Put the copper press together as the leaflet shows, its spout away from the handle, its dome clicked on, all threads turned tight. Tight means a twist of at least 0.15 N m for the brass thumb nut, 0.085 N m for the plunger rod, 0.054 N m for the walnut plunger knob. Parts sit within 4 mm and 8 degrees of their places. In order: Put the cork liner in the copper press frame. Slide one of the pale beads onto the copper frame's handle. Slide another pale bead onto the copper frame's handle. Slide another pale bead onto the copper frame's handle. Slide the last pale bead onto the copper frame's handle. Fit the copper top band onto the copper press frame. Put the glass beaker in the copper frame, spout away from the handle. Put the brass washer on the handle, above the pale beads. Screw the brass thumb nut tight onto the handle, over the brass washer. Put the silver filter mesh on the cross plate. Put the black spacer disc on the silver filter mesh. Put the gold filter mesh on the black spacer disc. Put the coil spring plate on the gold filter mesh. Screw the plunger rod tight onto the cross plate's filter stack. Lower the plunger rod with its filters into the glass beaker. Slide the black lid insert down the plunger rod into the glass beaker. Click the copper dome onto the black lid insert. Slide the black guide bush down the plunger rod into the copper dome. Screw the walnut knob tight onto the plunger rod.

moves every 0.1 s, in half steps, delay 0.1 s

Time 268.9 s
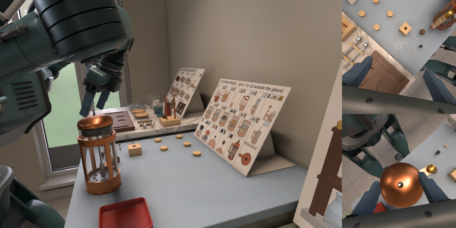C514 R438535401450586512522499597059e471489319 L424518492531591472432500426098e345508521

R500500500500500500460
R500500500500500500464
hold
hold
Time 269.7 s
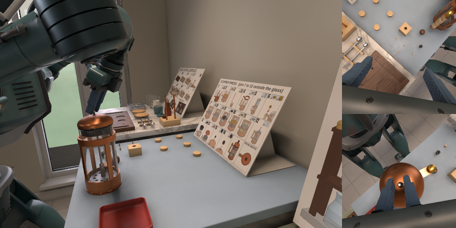C514 R437536401450586512522499598019e471489319 L424518492531591472432500426098e345508521

R500514500
R500512500
R500512500
hold
R500512500
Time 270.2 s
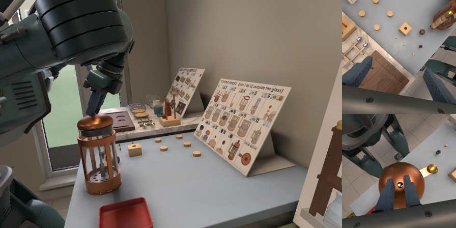C514 R437536401450586512522499597019e472490319 L424518492531591472432500426098e345508521

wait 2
R500518500
R500524500
R500528500
R500530500
hold
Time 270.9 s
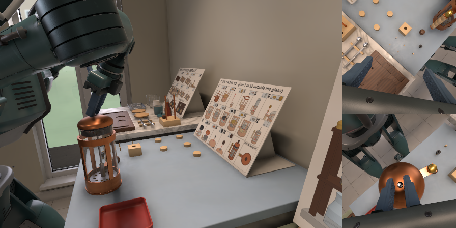C514 R438537401449585512522499597019e472490319 L424518492531591472432500426098e345508521

hold
R500520500
R500512500
R499510501
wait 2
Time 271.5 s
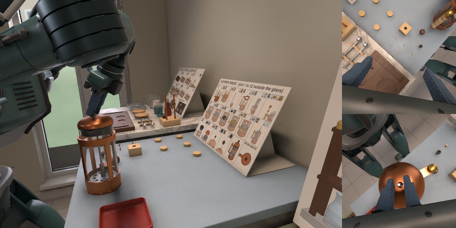C514 R438537401450586512522500597019e472490319 L424518492531591472432500426098e345508521

hold
R506490497
R511468498500498500518
R507446510e494470511
R496438528500496500500
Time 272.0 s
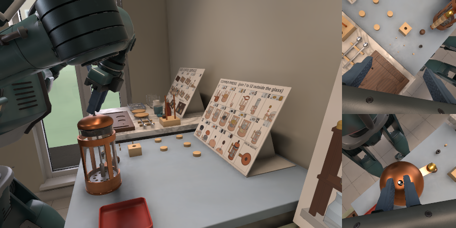C514 R439530402450586512522500598028e471487320 L424518492531591472432500426098e345508521

R481454559500494500500
R470478585500492500500
R465492598500492500500
R465498600500492500500e491488609
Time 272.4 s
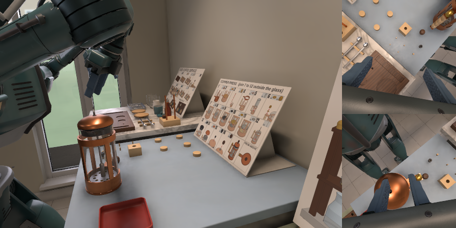C514 R435524415449586509517500599037e471483339 L424518492531591472432500426098e345508521

R463504599500492500500e483490608
R465512598500494500500e477498602
R466530593501494499500
R471548584501494499500
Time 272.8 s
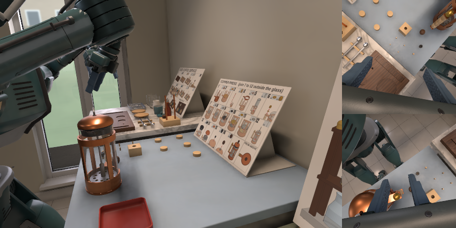C514 R427525437449586505511501599037e467482362 L424518492531591472432500426098e345508521

R477570567501494501500
R484588550501492501500
R492602529500492500500
R498606513501494499500e501550521
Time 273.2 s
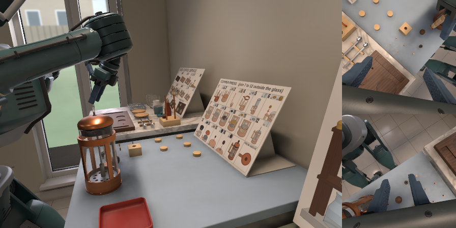C514 R422541450448586502505500600037e464493375 L424518492531591472432500426098e345508521

R501606504501494499500e502552514
R500606500500492500500e501556510
R500606500500492500500e498560513
R501600499500494500500e495552513
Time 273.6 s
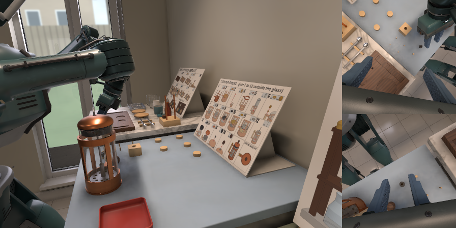C514 R421565451448586499499500600037e464505378 L424518492531591472432500426098e345508521

R501578499500496500500
R500554500500496500500
R501526499
R500508500
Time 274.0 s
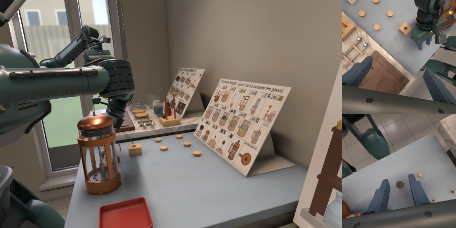C514 R421580450448585497495500600037e463512380 L424518493531591472432500426098e345508521

hold
hold
R500512497
R499522493
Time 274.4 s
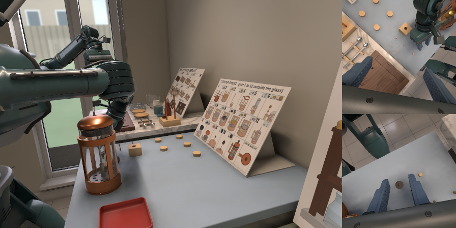C514 R421582450448586497496500600037e463513380 L424518492531591472432500426098e345508521

R500530494
R500530497
R500528500
R500522500
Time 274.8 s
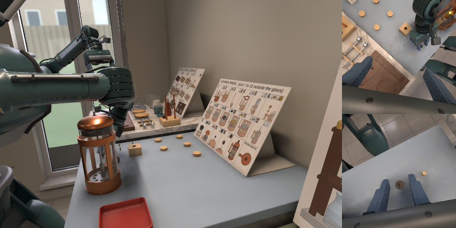C514 R421587449448586497496500600037e462516380 L424518492531591472432500426098e345508521

R500512500
R500504500
hold
R500500500500500500478
hold
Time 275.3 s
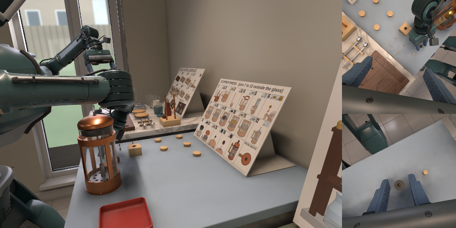C514 R421589449448586497496500600032e462517380 L424518492531591472432500426098e345508521

hold
hold
R500496500
R500480500
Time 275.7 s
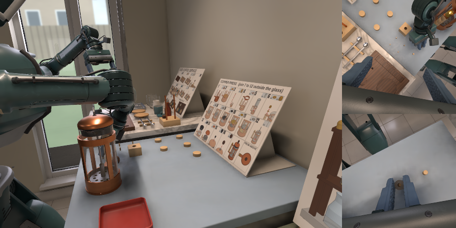C514 R421589449448586497496500600017e462517380 L424518492531591472432500426098e345508521

R500456500500500500497
R500428500
R501406499
R510398493
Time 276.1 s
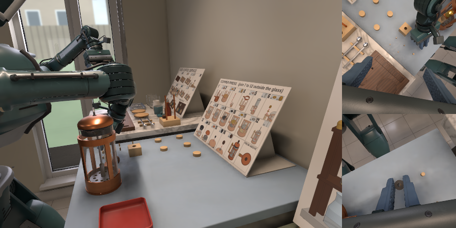C514 R422574449448586498496500600017e464509378 L424518492531591472432500426098e345508521

R520398484500500500500e513440472
R541408471e517444460
R560420459e521456448
R570434449e522466441
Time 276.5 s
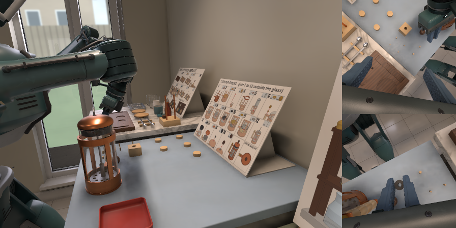C514 R430554444449586498496500600017e467497370 L424518492531591472432500426098e345508521

R570444441
R561446428500500500500
R546446417
R525446409
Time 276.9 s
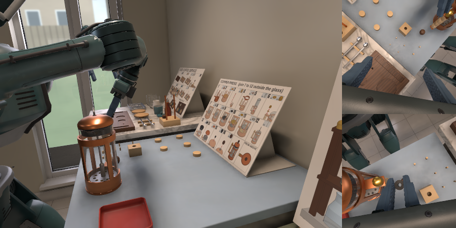C514 R443542428449586499497499600017e472492353 L424518492531591472432500426098e345508521

R508448406e505468405
R497450405
R490454406
R488464424
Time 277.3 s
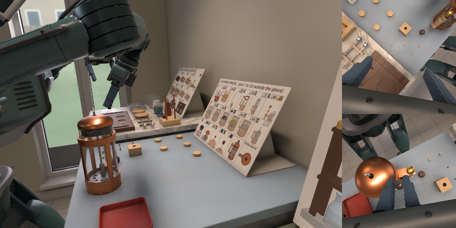C514 R444531408449586499497499600017e472486333 L424518492531591472432500426098e345508521

R491474449
R494488476
hold
hold
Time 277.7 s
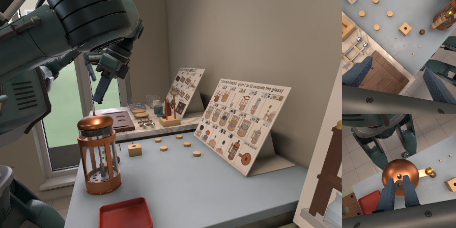C514 R442527401448586498496500600017e472485326 L424518492531591472432500426098e345508521

R500500500
R497500500
R487502501
R479504501
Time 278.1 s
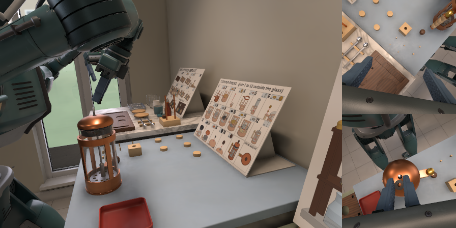C514 R441527401448586498496500600017e472485327 L424518492531591472432500426098e345508521

R477502499
R483502499
R492508500
R497514500e500500497
